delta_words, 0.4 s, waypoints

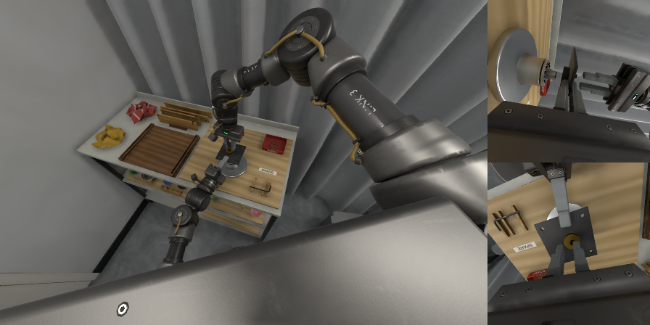R -58 555 457, 0 100 0, -92 0 39, 18. L -79 597 416, 46 0 89, 0 -100 0, 5. Head -13 56. Camera 715, 0 83 56, 100 0 0

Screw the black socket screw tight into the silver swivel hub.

R left 1 down 6 L down 5 near 1 tipaway 1 close 5 E501500
